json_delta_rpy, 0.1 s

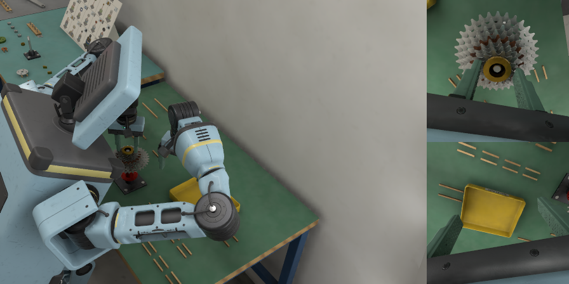R 395 -150 236, -2 0 -100, -62 79 1, 110. L 323 90 166, -1 2 -100, -84 53 2, 47. Base. Camera -87 -1011 1192, 43 63 -65, 86 -51 7

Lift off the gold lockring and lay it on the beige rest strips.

{"left": {"position": {"x": 0.0, "y": -1.0, "z": -0.6}, "rotation": {"roll": 0.0, "pitch": 0.3, "yaw": -11.9}}}
